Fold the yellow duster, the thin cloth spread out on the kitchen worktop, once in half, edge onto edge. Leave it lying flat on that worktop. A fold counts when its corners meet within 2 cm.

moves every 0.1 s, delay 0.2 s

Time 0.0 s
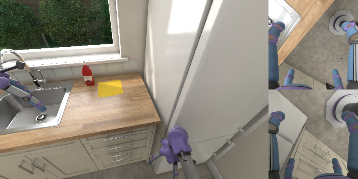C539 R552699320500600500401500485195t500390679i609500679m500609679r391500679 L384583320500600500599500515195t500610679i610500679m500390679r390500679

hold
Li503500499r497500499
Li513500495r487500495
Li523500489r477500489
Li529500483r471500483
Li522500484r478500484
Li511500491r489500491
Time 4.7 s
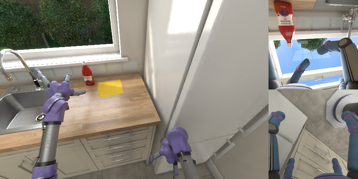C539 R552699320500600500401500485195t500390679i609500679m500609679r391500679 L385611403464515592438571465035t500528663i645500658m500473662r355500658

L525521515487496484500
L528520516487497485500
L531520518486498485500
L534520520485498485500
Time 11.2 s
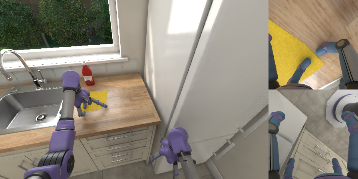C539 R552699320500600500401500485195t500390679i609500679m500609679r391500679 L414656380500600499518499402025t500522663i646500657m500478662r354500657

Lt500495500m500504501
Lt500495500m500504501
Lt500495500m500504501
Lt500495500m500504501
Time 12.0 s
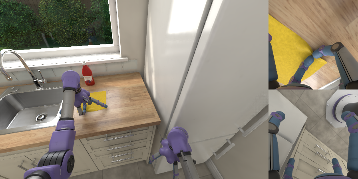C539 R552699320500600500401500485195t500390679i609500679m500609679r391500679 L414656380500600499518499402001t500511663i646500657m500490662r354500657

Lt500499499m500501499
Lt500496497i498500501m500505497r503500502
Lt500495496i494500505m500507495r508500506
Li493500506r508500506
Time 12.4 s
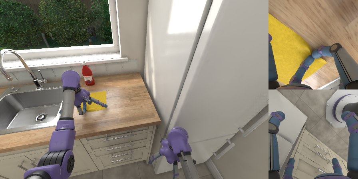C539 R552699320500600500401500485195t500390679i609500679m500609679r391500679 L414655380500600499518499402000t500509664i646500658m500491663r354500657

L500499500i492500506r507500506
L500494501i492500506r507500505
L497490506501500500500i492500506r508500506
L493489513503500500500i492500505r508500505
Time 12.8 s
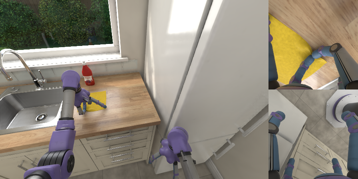C539 R552699320500600500401500485195t500390679i609500679m500609679r391500679 L414655380500600499518499402000t500509664i638500664m500491663r361500663

L491489519505500501500i492500505r507500505
L493489522507500501500i493500504r507500505
L495488526508500501500i493500504r507500504
L496489531509500502500r507500504
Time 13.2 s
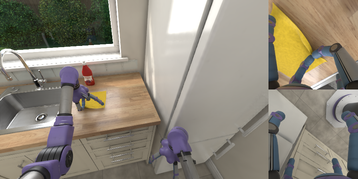C539 R552699320500600500401500485195t500390679i609500679m500609679r391500679 L411650387499600506518506402000t500509664i627500671m500491663r372500671

L496490535509500502500i496500502
L496492537508500502500
L494495537507500501500
L494500536506500501500
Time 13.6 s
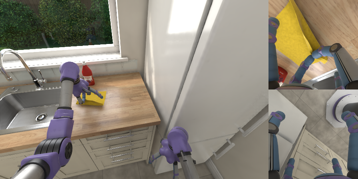C539 R552699320500600500401500485195t500390679i609500679m500609679r391500679 L409646400497599515518516403000t500509664i622500674m500491663r378500674

L493505533505500501500
L493509528
L493512522
L495513517
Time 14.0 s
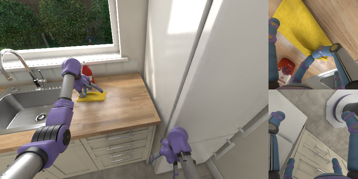C539 R552699320500600500401500485195t500390679i609500679m500609679r391500679 L406647416496598522518522404000t500509664i621500674m500491663r379500675

L497511511
hold
hold
hold
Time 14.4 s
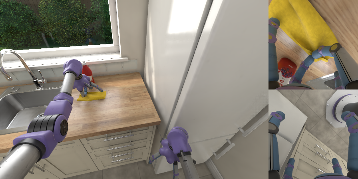C539 R552699320500600500401500485195t500390679i609500679m500609679r391500679 L404651421496597522518522404000t500509664i621500674m500491663r379500675

hold
L501501506501497500500
L502500510500495500500
L502499508500496500500
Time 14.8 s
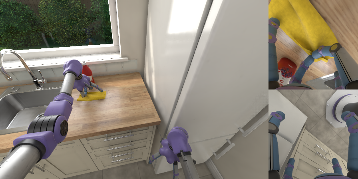C539 R552699320500600500401500485195t500390679i609500679m500609679r391500679 L404651422496597523519523404000t500509664i621500674m500491663r379500675

hold
hold
hold
hold
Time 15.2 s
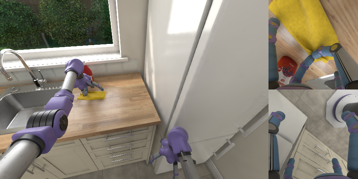C539 R552699320500600500401500485195t500390679i609500679m500609679r391500679 L405651424495597523523523406000t500509664i621500674m500491663r379500675

hold
Lt500500497i506500497m500502497r494500496
Lt500508499i516500490m500493499r484500490
Lt500513499i523500484m500487500r483500489
Li516500489m500487501r485500489
Li510500492r489500491
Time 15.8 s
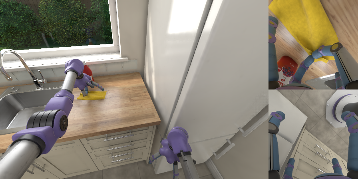C539 R552699320500600500401500485195t500390679i609500679m500609679r391500679 L405651424495597523523523406002t500511662i628500671m500490662r372500671

Lr492500494
hold
hold
L500499500
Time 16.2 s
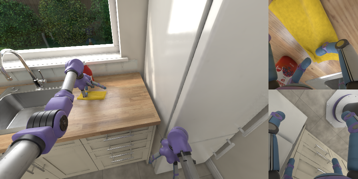C539 R552699320500600500401500485195t500390679i609500679m500609679r391500679 L405651424495597523523523406025t500522663i645500658m500478663r355500658

L500497500
L501489500
L504481499499501500500
L516481496497505500500
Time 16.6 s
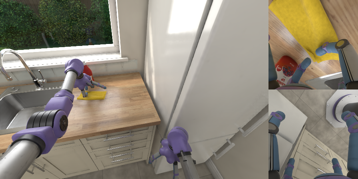C539 R552699320500600500401500485195t500390679i609500679m500609679r391500679 L405650424495597523523523406026t500522663i646500658m500477663r354500657

L528487492495509499500
L538494490494511499500
L541499489493512499500
L542504488492513499500
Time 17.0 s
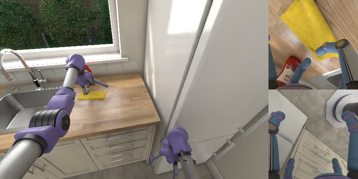C539 R552699320500600500401500485195t500390679i609500679m500609679r391500679 L411644422497598520516520403026t500522663i646500658m500477663r354500657

L541507488491514500500
L538509490492513500500
L533508492493511500500
L519505494496507500500
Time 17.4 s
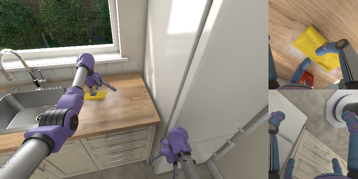C539 R552699320500600500401500485195t500390679i609500679m500609679r391500679 L429645417500600509497509400026t500522663i646500658m500477663r354500657

hold
hold
hold
L498509498499500500500
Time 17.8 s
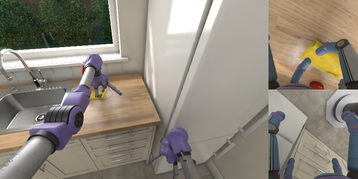C539 R552699320500600500401500485195t500390679i609500679m500609679r391500679 L438647414501600503486503401026t500522663i646500658m500477663r354500657

L497516496498500500500
L498518497
L499514499
L500511500
